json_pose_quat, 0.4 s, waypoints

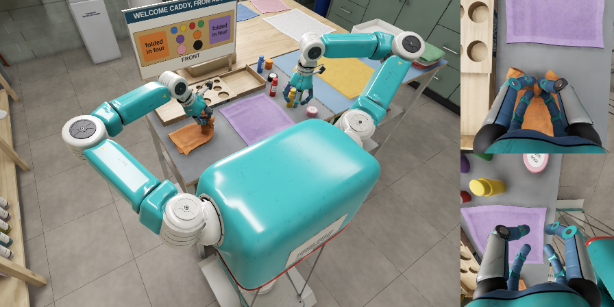R 313 -301 123, 1 0 -100, -69 73 0, 36, tips 0 -25 123, 25 0 123, 0 25 123, -25 0 123. L 451 9 77, 2 -50 -87, -69 -64 35, 8, tips 0 9 123, 11 0 123, 0 -13 121, -13 0 121. Base. Camera -200 326 747, 52 -35 -78, -53 -85 2
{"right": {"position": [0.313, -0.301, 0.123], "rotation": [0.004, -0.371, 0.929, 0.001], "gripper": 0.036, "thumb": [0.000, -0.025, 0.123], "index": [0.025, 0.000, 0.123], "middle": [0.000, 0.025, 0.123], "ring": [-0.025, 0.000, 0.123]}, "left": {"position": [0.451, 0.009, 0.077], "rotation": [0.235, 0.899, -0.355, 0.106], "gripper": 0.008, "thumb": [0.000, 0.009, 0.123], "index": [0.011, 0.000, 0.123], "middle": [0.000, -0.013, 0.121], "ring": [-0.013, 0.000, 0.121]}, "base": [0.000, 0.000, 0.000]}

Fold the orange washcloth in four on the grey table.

{"right": {"thumb": [0.000, -0.024, 0.123]}, "left": {"position": [0.450, 0.051, 0.078], "rotation": [0.362, 0.853, -0.337, 0.166], "gripper": 0.000, "thumb": [0.000, -0.023, 0.095], "index": [-0.029, 0.000, 0.080], "middle": [0.000, 0.025, 0.084], "ring": [0.026, 0.000, 0.084]}}
